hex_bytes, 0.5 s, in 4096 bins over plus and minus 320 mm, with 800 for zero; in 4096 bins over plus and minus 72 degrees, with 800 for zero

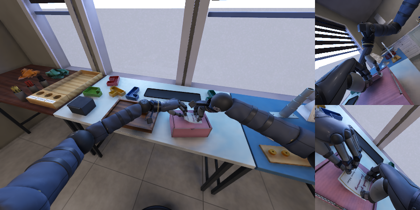R 225 458 432, 0 100 2, -1 -2 100, 34, tips 15 22 125, 21 70 125, 4 71 125, -13 72 122, -27 74 109. L 145 436 427, 75 67 1, -67 75 -1, 0, tips 16 -39 124, 21 -53 125, 4 -54 125, -13 -51 121, -27 -52 109. Base. Head 4 41. Camera 557, 0 65 76, 100 0 0

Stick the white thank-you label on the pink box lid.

8008008008008008009C980080080080380A80080080080080080080080080080080284C7DE6EF802801D3B7FC8368007FF7DF7FF8007E47FF8007C78067FB7B8800800800800800800
